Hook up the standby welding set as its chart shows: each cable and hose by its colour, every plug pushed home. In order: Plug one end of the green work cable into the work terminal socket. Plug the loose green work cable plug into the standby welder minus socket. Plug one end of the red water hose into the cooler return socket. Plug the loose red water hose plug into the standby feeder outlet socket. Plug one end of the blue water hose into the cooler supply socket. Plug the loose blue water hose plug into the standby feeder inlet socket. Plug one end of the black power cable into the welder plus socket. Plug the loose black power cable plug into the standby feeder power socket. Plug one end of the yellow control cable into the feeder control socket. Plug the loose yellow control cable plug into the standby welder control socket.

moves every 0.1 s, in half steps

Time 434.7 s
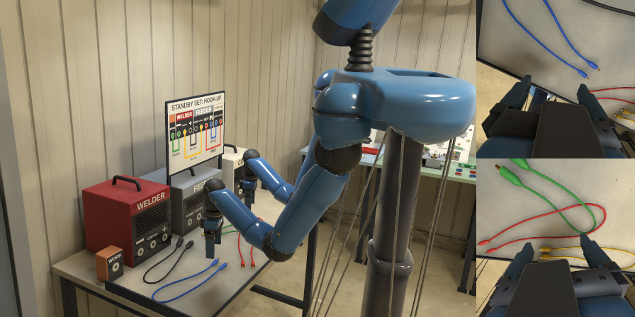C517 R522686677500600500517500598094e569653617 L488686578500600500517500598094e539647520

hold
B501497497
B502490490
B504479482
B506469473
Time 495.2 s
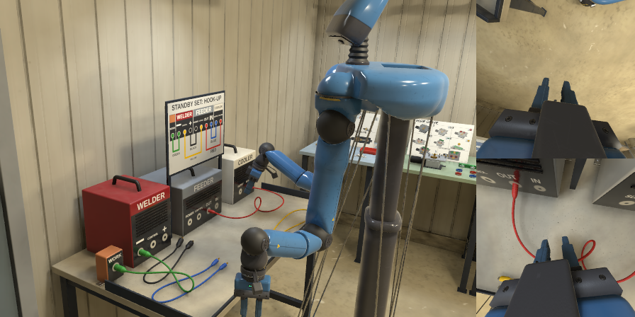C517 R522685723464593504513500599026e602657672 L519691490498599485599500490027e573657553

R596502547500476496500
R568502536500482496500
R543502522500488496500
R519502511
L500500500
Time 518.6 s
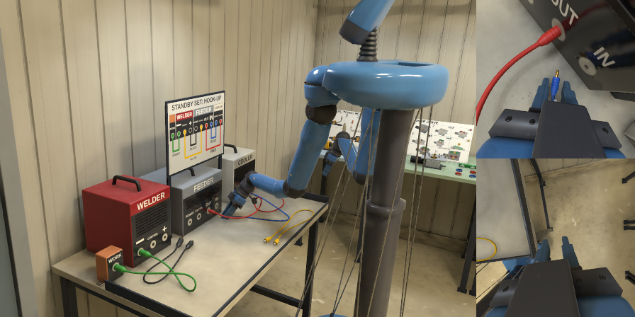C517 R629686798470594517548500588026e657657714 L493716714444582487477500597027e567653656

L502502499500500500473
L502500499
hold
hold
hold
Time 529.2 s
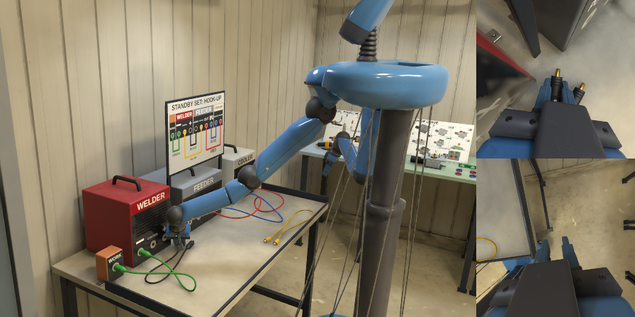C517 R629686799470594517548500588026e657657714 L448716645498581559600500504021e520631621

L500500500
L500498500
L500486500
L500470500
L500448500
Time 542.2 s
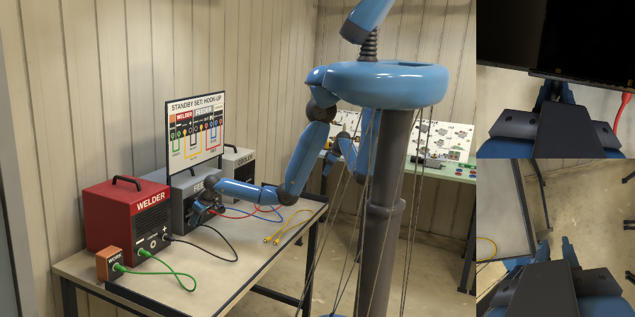C517 R630686798470594517548500588026e657657714 L460706671465592520549500587020e557654638

L476498514
L469498518
L472498516
hold
L480498510
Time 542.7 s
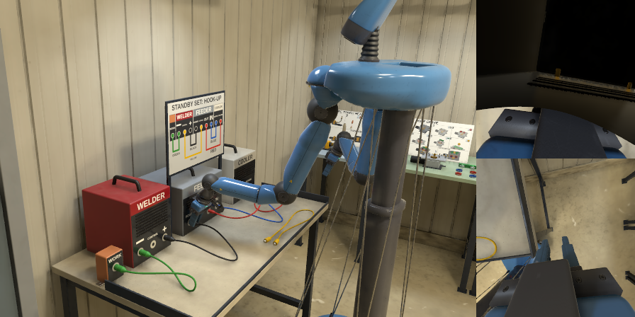C517 R630685798469594517548500588026e657657714 L459706672466592519549500587020e555653639

L489498505
L498498501
L506498499
L506498499
hold
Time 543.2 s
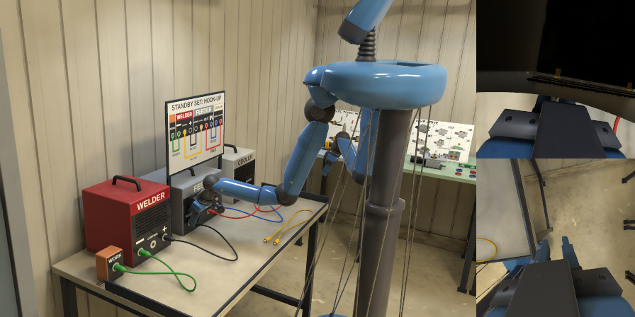C517 R629686799470594517548500588026e657657714 L459706672464591520549500587020e557654638

hold
L502496499500500500500 B500500500
hold
hold
hold
L502498499
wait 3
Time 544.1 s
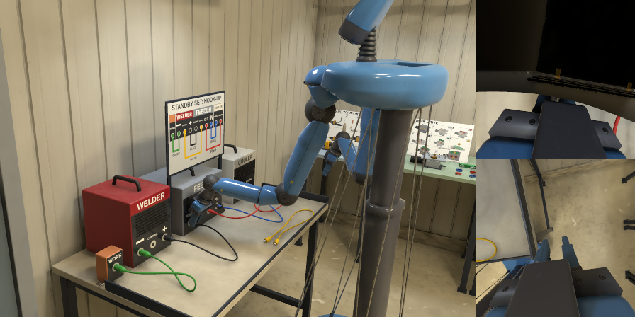C517 R629686799470594517548500588026e657657714 L459706672464591520549500587020e557654638

R493500486500494500505 L502498499500500500514
R481500467500486500500
R464498442501474502500
R445498418502462504500
R435498403502456504500
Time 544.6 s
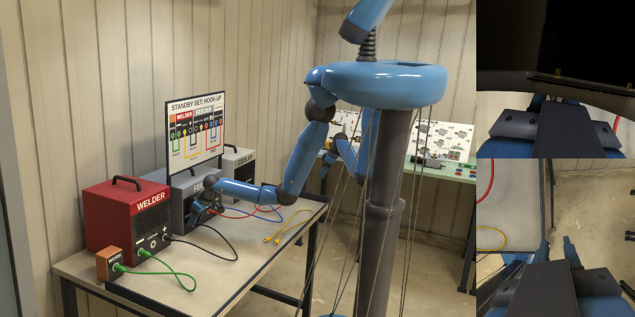C517 R621686787466593511530499595031e658658706 L459706672464591520549500587034e557654638

R430498397499452503500 L502498499
R425500397499450503500 L505486497
R423500398500450504500 L512472496
R426500394498450505500 L515456495
R432498389497450504500 L518442491500502500500
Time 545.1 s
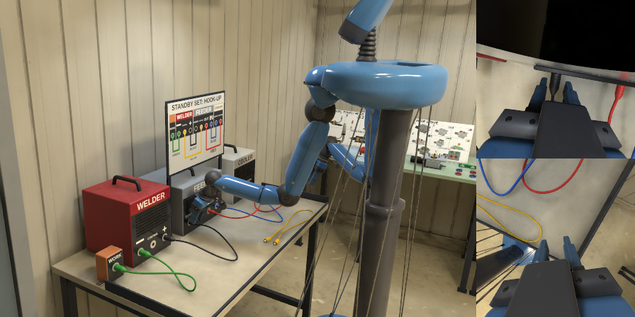C517 R601686757463593495484499599031e665657697 L462700671464591520549501587034e559654637

R436498391497450504500 L526434485500510500500
R438500399497454504500 L541438479499520498500
R447508422497464504500 L564456467497534495500
R463518445497474504500 L586476457496544493500
R481522471 L591490454495546494500
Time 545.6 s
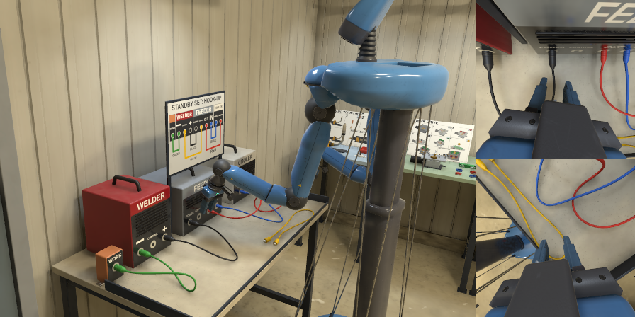C517 R586688733466592480448500586031e668657701 L476686663472592526569500573034e568656634

R493518490498496501500 L587498458496544496500
R499510498 L565500469496534497500
L539502480496522497500
L518502491
L504502498
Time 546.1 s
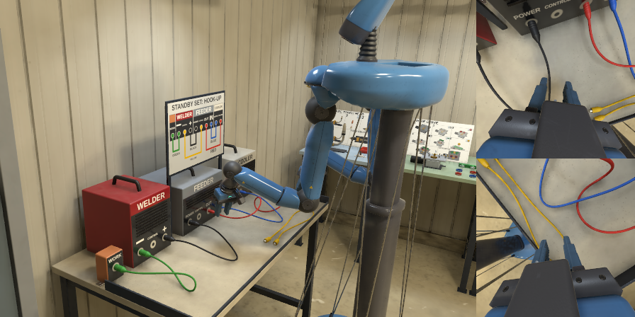C517 R585690732466592478447500585031e669657701 L491686656481594529585501552034e577657631

hold
hold
R502500499
B499504503
B497512509
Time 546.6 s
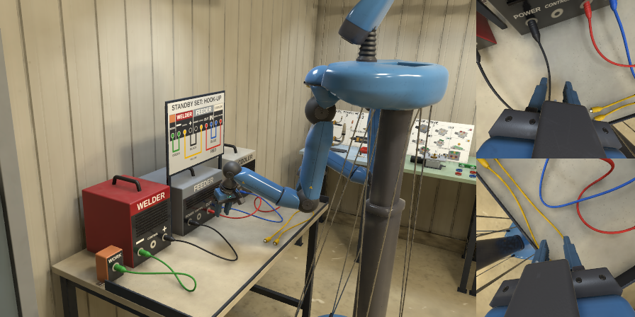C517 R585691732466592478446500584031e668657700 L491686655482594529585501552034e577657631

B495520515
B494527521
B492533526
B490538530
B488542533
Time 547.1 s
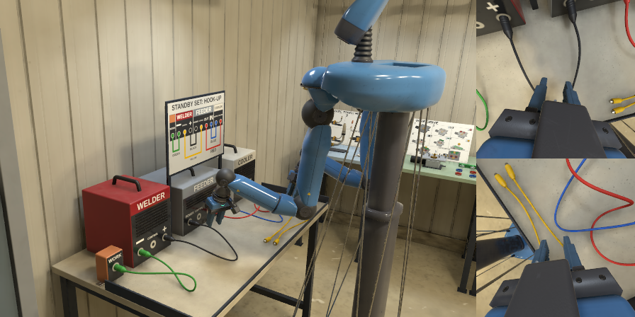C517 R570691712468592475439500580031e656657689 L483686628479594527580500560034e571657611

B488545535
B488545536
B488545536
B488543534
B490540532
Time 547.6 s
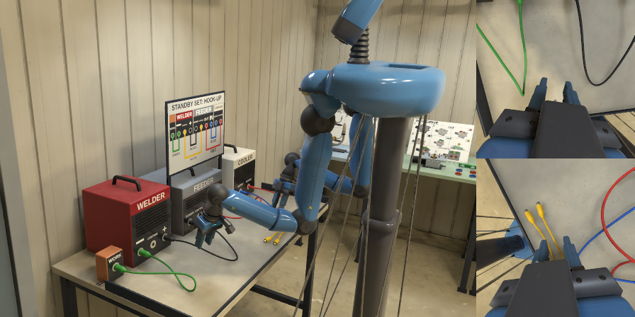C517 R551691680472592471429500570031e640657668 L477686584476594524571500570034e566657580

B491535528
B492529523
B494523518
B497515512
B499507506
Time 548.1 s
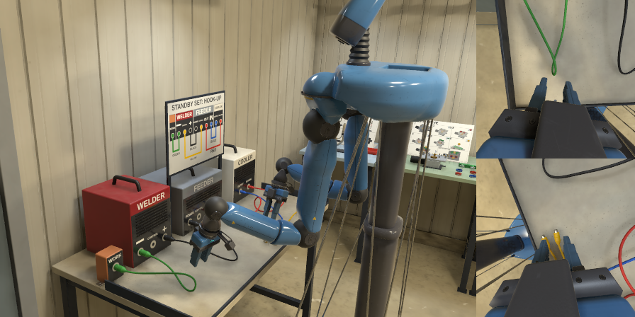C517 R543690660474592470424500565031e631657655 L476686558474594522566500575034e565657561

hold
hold
hold
hold
hold
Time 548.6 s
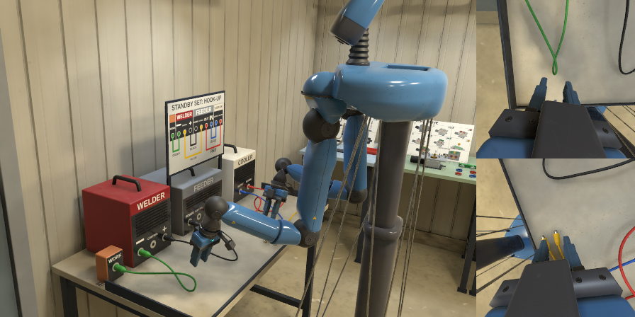C517 R542691659474592469423500564031e631657655 L476686558474594522565501576034e565657561

hold
hold
hold
R503502508
R506508509
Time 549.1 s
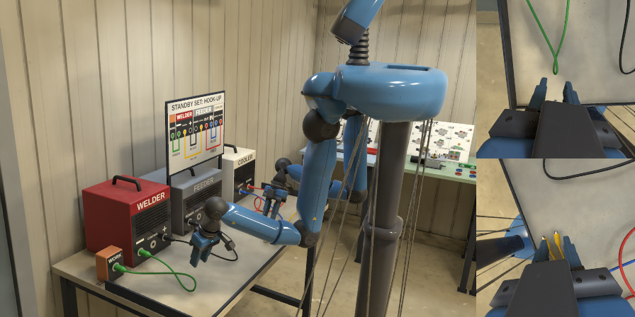C517 R542691659474592469423500564031e631657655 L476686557474594522565501576034e565657561

R505524505
R502542500
R500554500
R500558500
R500548502
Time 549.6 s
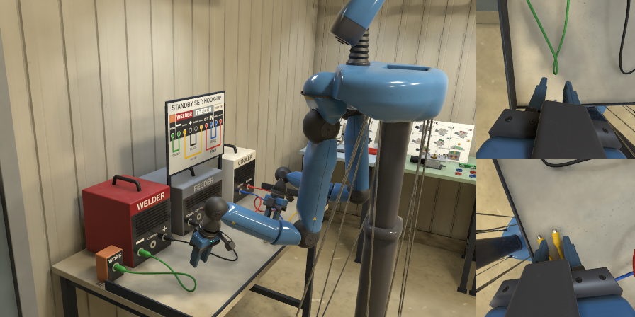C517 R543703660475592469423500564031e633656654 L476686557474594522565500576034e565657561

R502530500
R502514500
hold
hold
R497508496495496505500
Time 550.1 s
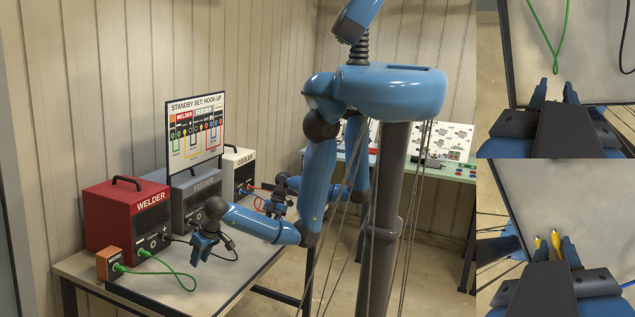C517 R543707660474592469423500564031e634656654 L476686557474594522565501576034e565657561

R497518492489496508500
R499530494493498505500
R500538498
R500534500
R500524500
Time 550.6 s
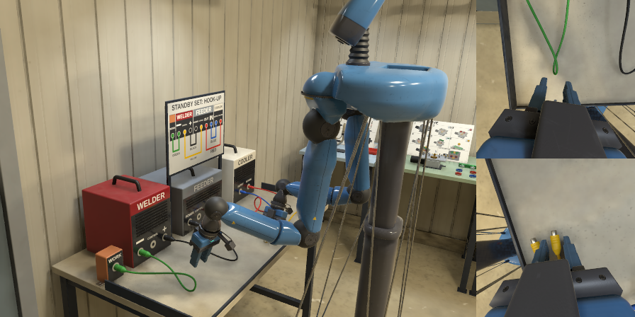C517 R542715659472589464422501562031e634656653 L476686557474594522565501576034e565657561

R500512500
R500502502500500500469
hold
R500500500
hold
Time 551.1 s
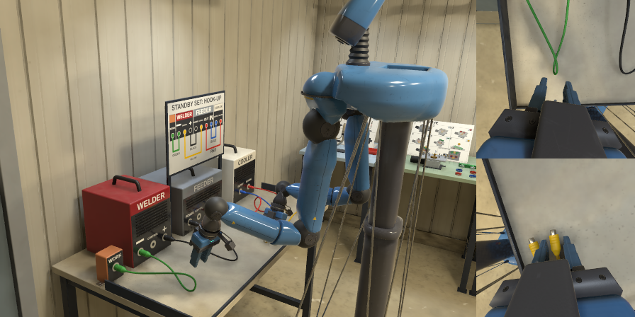C517 R542717659472589464422501562026e634656653 L476686557474594522565501576034e565657561

hold
hold
R500498500
R500484500
R500468500
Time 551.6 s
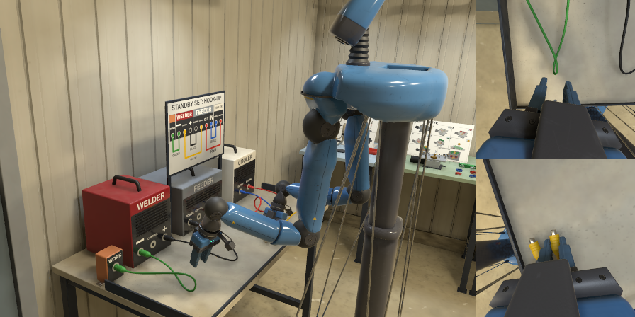C517 R542716659472589464422501562017e634656653 L476686557474594522565501576034e565657561

R497452496
R493440491500502500500
R475450471500506500500
R456468450500508500500
R437476431502512498500
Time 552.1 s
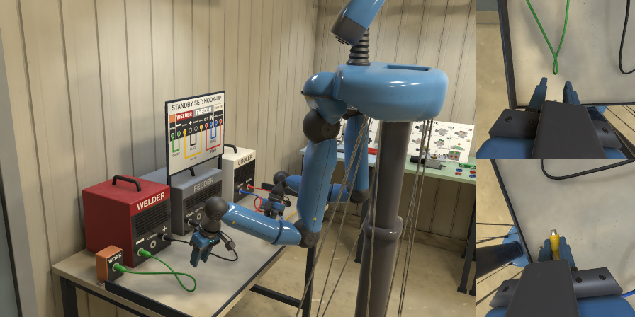C517 R538704655471589465424500565017e632656656 L476686557474594522565501576034e565657561

R424476417502516498500
R421476411502516498500
R421476411502516498500
R420476413502518498500
R419476422500520498500
